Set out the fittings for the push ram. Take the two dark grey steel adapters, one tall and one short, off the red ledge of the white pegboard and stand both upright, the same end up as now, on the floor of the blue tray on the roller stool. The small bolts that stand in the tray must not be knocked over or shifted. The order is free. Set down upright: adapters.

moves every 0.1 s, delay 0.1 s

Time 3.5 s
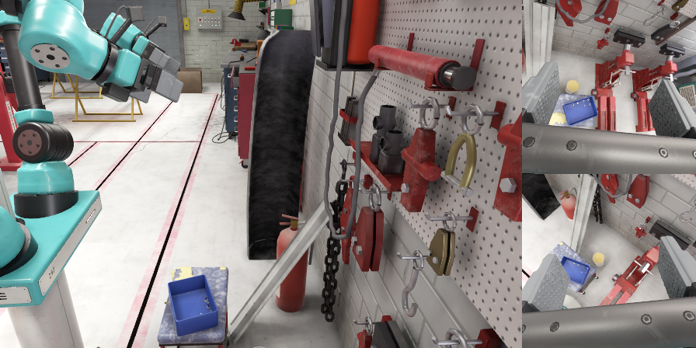C524 R456535422564552556572484433094 L435536537584549478492471405094

hold
R500500500499499500500
R501500500498499499500
R503501502494496496500
R505502504488492493500
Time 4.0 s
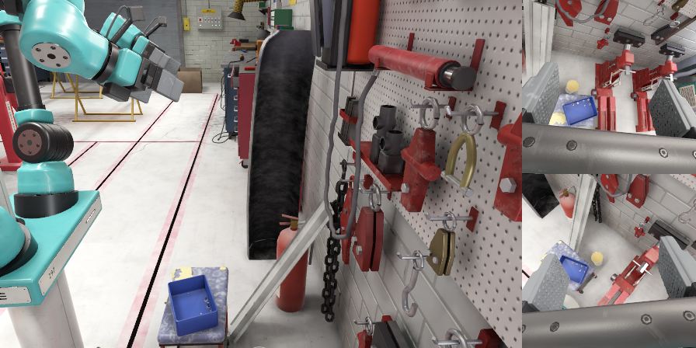C524 R456535422564553556573481434094 L435536537584549478492471405094

R509504506481487490500
R513506508474482486500
R519508511468477483500
R522508513465474482500
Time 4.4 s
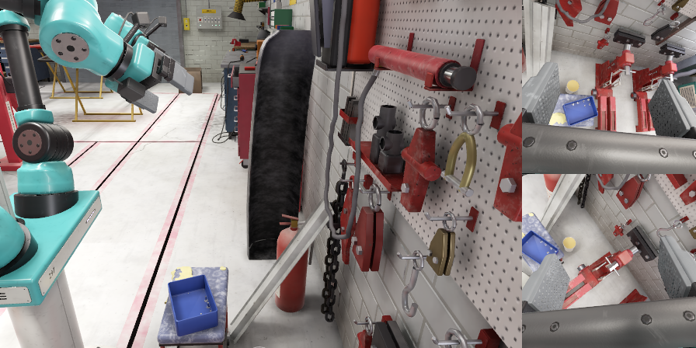C524 R462538426561561551579446470094 L435536537584549478492471405094

R526510516463472482500
R529511517463472482500
R531511518464471482500
R530510518465471483500
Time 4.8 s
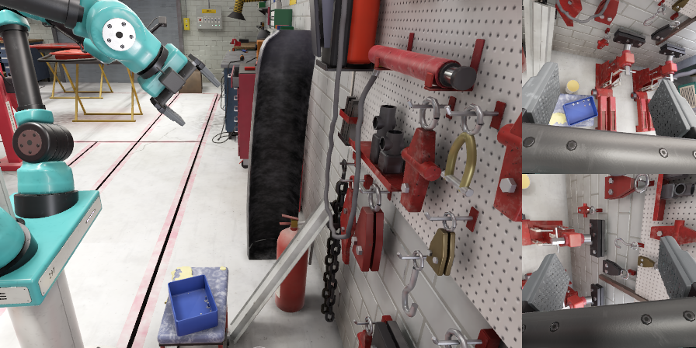C524 R474542433559571539560429538094 L435536537584549478492471405094

R531511519464470483500
R531511518465470484500
R532510519465471485500
R532510519465470485500
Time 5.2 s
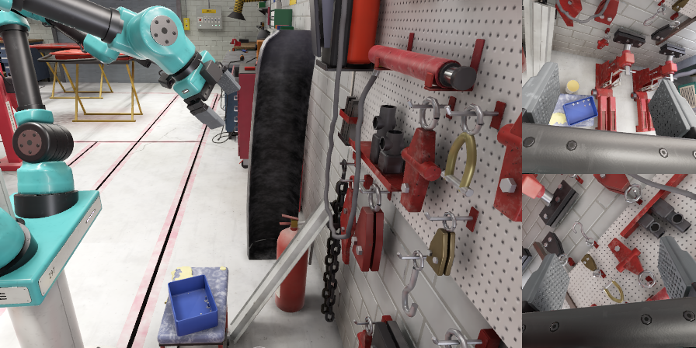C524 R488547441561575526516456588094 L435536537584549478492471405094

R532510519465470485500
R532510518465470486500
R532509519465470486500
R533509519465471486461
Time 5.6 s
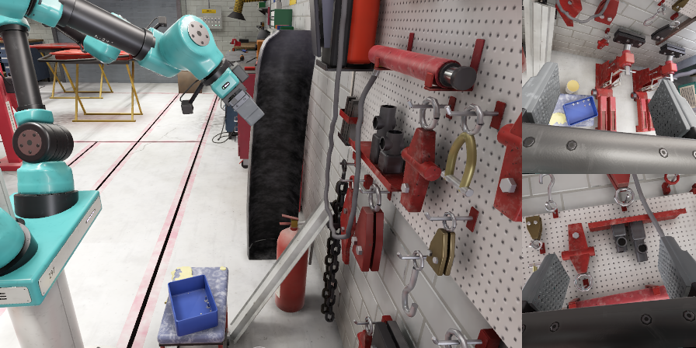C524 R500551448565574516474502596094 L435536537584549478492471405094

R532509519466471487500
R532509519466472488500
R533509519465472487500
R533509520464472487500
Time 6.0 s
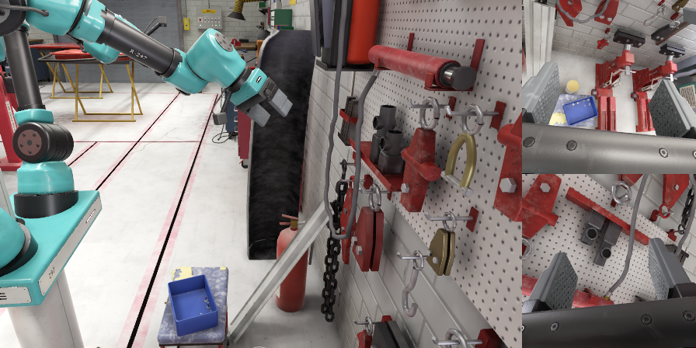C524 R514555456573568509443553562071 L435536537584549478492471405094

R532508520464473487500
R533509520464473487500
R533508519465474487500
R533508520464475486500
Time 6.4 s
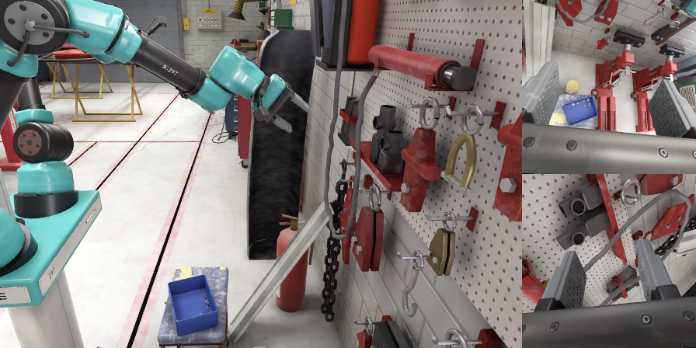C524 R530559466582557506444582491055 L435536537584549478492471405094

R532508521464477486500
R532508520464478486500
R533507520464479485500
R533507519464480484500
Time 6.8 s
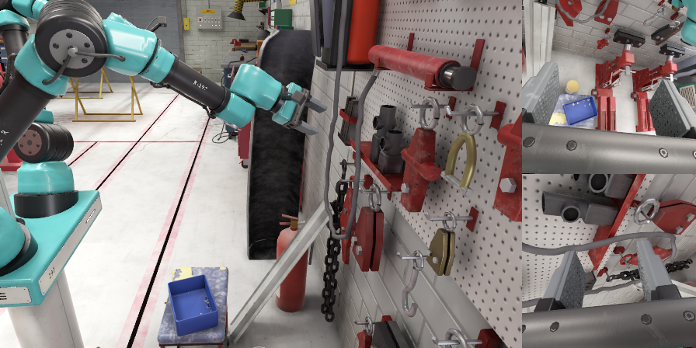C524 R544563474590543508473569433055 L435536537584549478492471405094

R533508519466483484500
R532507517469486485500
R532506516471488485500
R531505513475491486500
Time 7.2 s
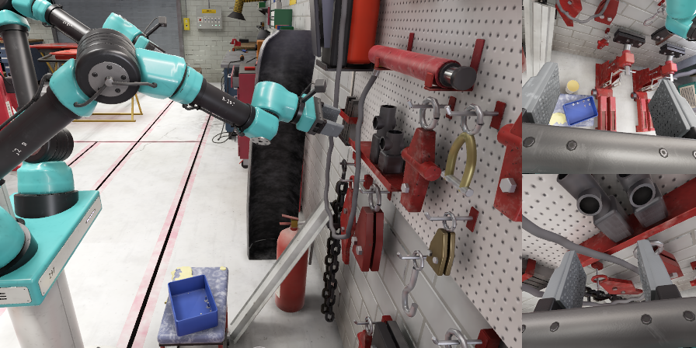C524 R557566481595529511500536407055 L435536537584549478492471405094

R529505511480494487500
R526504510485496489500
R524504508489498491500
R521503506493499492500
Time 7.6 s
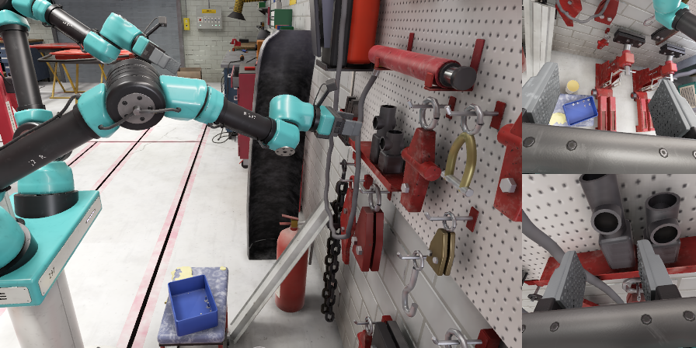C524 R570568486598514512512504401055 L435536537584549478492471405094

R519502503496501493500
R517502502499501495500
R512501502500501497500
R509501501
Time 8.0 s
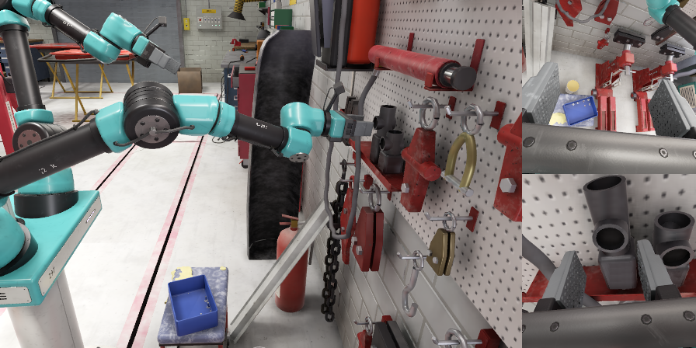C524 R577569487599508511511500401055 L435536537584549478492471405094

R506501501
R505501500
R503501500
hold
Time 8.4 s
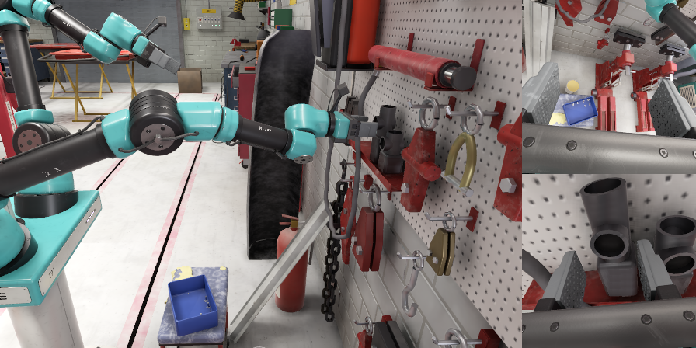C524 R579569487599507511511500401055 L435536537584549478492471405094

hold
R506501500
R512502499500499500500
R517503499
